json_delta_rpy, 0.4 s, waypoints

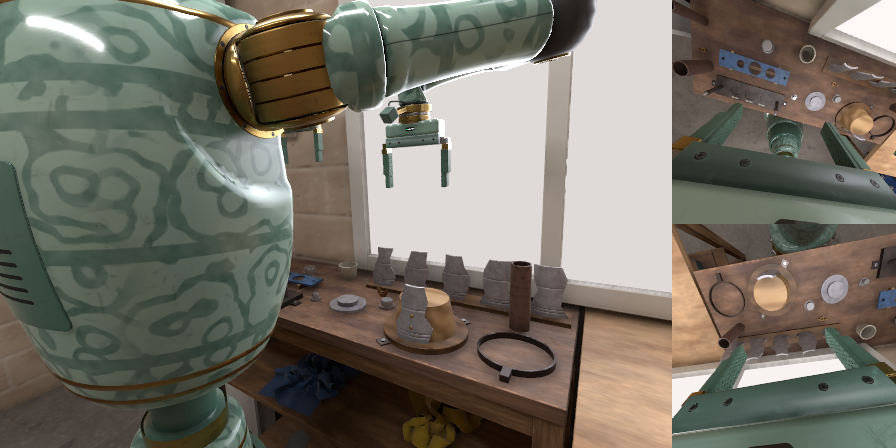R 441 -227 313, 0 0 -100, 0 100 0, 110. L 501 124 380, 0 0 -100, 0 -100 0, 110. Base. Camera -249 -481 371, 81 55 -19, 55 -83 -7

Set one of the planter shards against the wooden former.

{"right": {"position": {"x": 0.7, "y": 0.1, "z": -96.9}, "rotation": {"roll": 0.0, "pitch": 0.2, "yaw": 0.0}}, "left": {"position": {"x": 0.9, "y": 0.8, "z": -97.2}, "rotation": {"roll": 0.1, "pitch": 0.1, "yaw": -0.1}}, "base": {"forward": 0.1, "left": -0.1, "turn_left": 0.0}}
